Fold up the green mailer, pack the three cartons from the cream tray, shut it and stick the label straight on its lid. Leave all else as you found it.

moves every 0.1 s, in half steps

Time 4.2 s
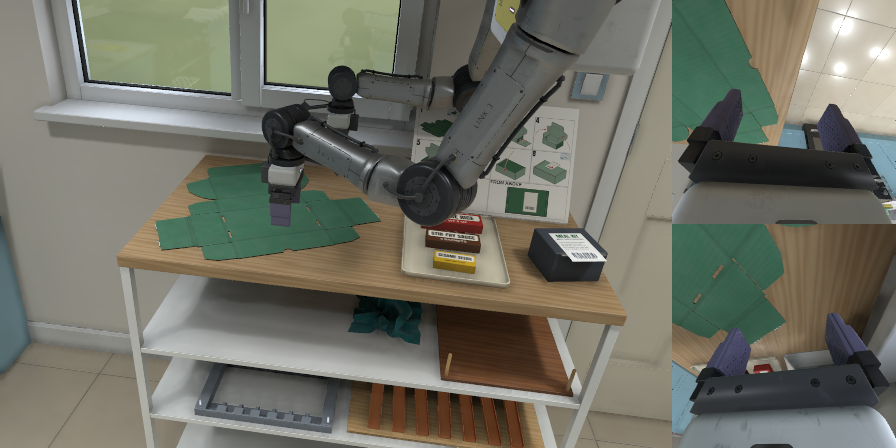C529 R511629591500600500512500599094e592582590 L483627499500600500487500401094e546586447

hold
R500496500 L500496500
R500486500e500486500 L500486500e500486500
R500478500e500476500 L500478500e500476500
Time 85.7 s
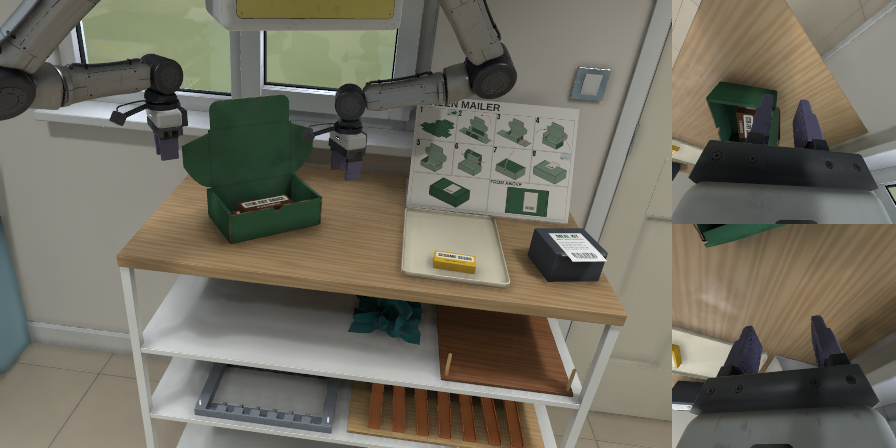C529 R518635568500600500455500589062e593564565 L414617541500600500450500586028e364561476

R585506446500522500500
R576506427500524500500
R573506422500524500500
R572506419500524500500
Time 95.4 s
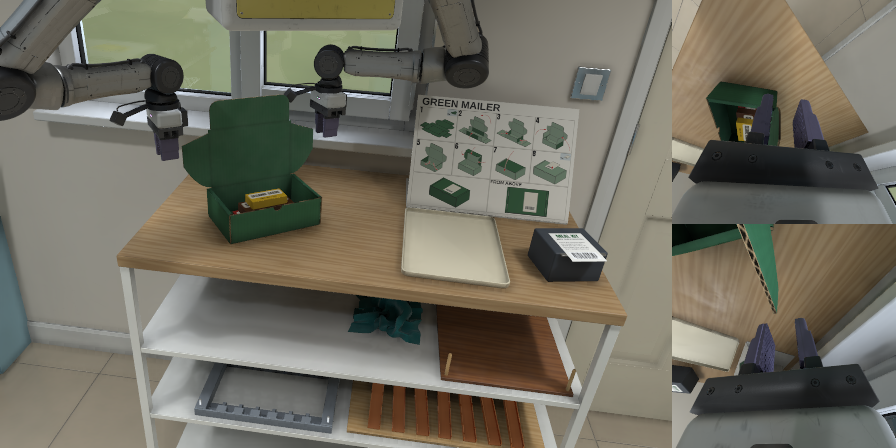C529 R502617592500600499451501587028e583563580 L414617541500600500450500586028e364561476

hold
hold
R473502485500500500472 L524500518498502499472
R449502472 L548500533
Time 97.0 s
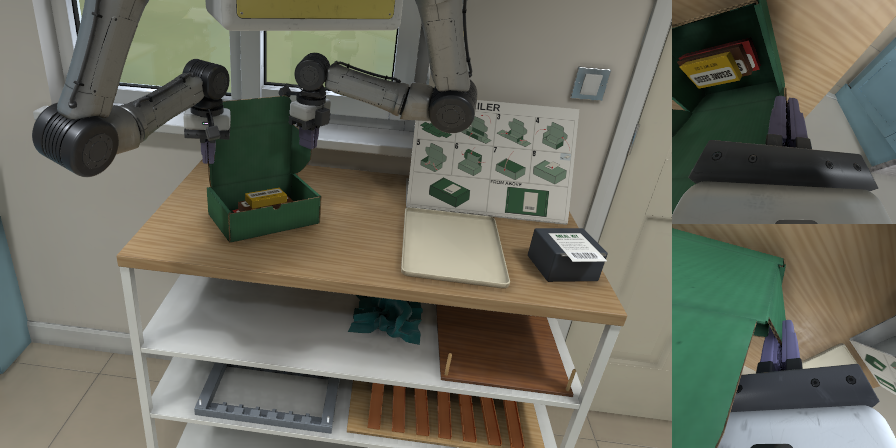C529 R491618569497600505566498575002e572581551 L438618539497600504402498482002e398581467

R478502476501572506500 L531502505506430499500
R480504480502566507500 L528504509508434499500
R493514475515540513500 L523514492521458505500
R511524471532514521500 L518524476534486518500
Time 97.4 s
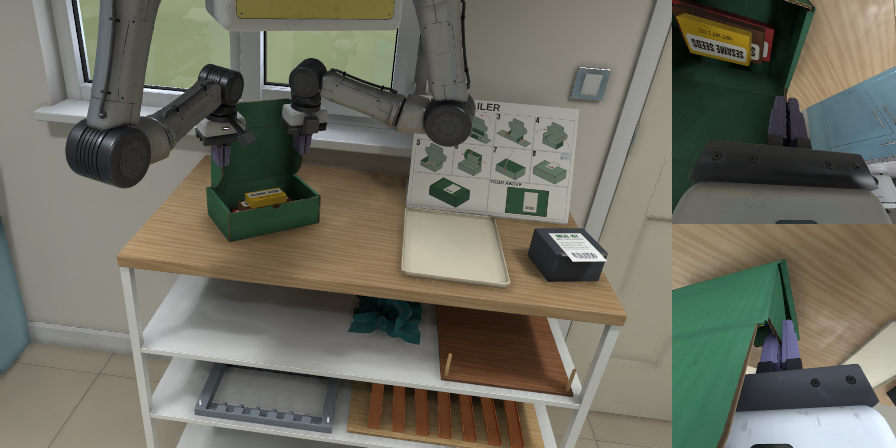C529 R488620564491598515589501545002e569585538 L444620539492599515416501446002e414583460

R519532467542502524500 L517532467542498524500
R520538470545502526500 L515538469545500526500
R517542473547502527500 L513542469547500527500e503470438
R518546476548500526500 L511544471549500528500e510476450
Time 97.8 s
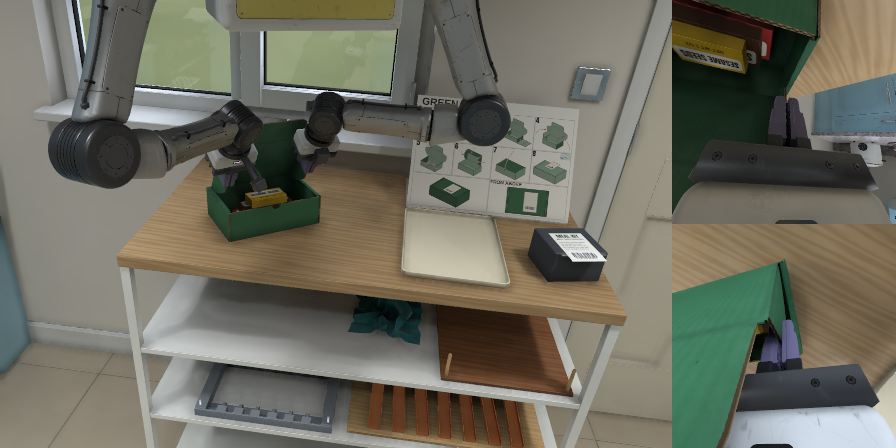C529 R491628558474584547589503545002e582579525 L447628533473584547415503447002e414577446

R514548481548500526500 L508548479549500528500e519484464
R512546484544500525500 L507546483545500526500e523492479
R507528490527500515500 L506528489528500516500
R504512495508500506500 L502510494
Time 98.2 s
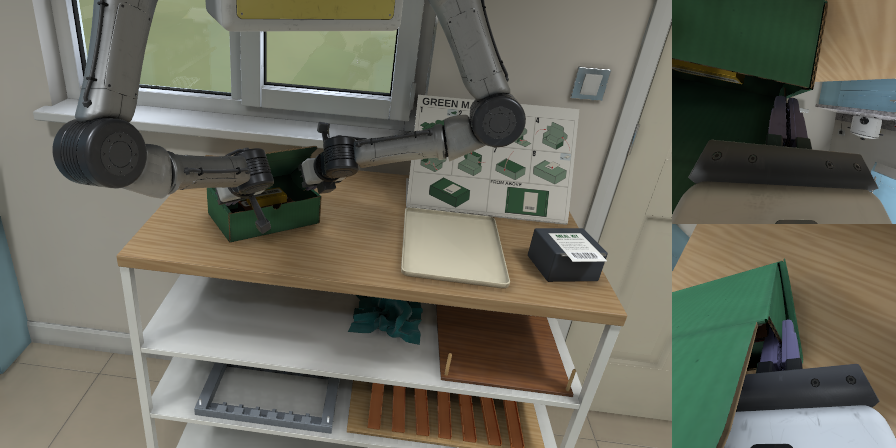C529 R493636555463564567589504546002e586576515 L449636530462565566415504448002e418575441

hold
R503502500500500500500
hold
R501502498500500500524
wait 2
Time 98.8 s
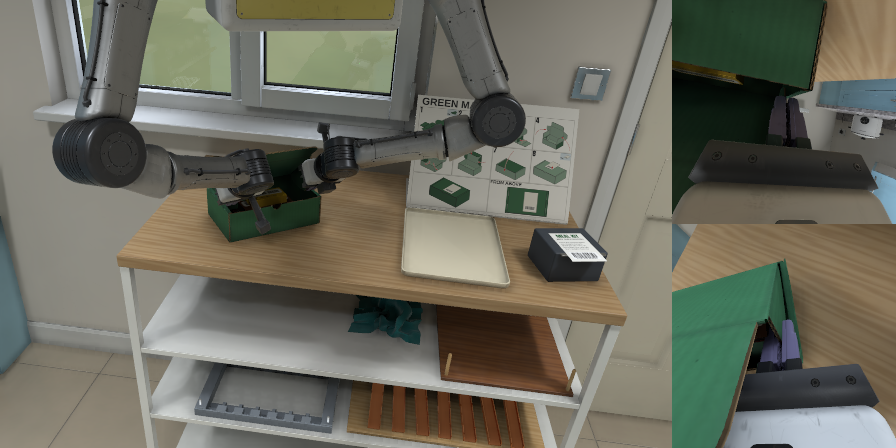C529 R493636555463564567589504546005e586576515 L449636530462565566415503448002e418575441

R501500498
hold
hold
R502494497
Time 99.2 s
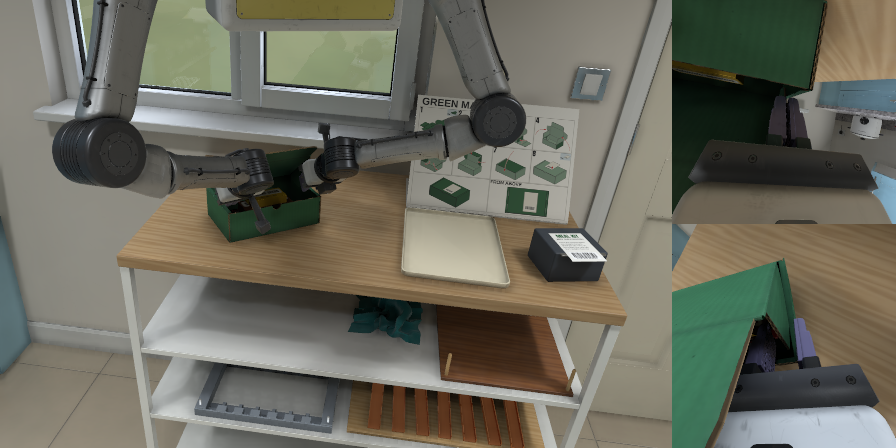C529 R493636555462565567589504546026e586576515 L449636530462565566415504448002e418575441

R517470473
R536448454500500497500e544468480
R561456478496500495500e559460504
R579476518492498491500e569454534
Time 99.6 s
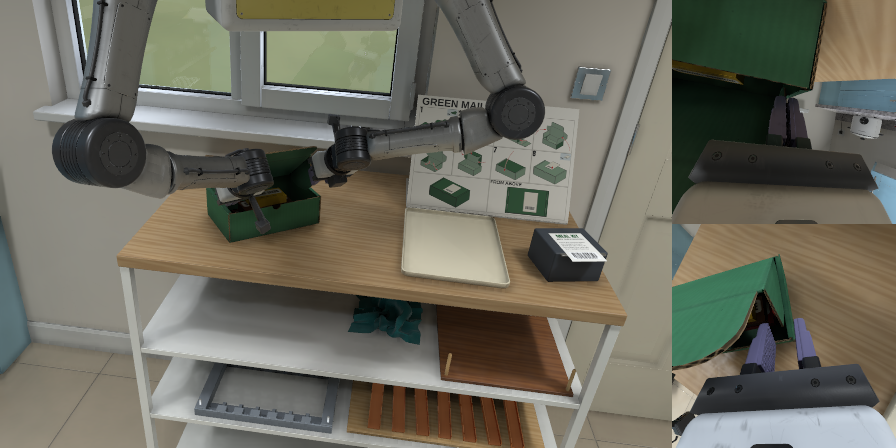C529 R501628549464566566589503546026e595570513 L449636530462565566415503448002e418575441

R584488547488496489500e568454555
R577494557484498488474e559456571
R541496570475500484500e526482586
R502496578464500478500
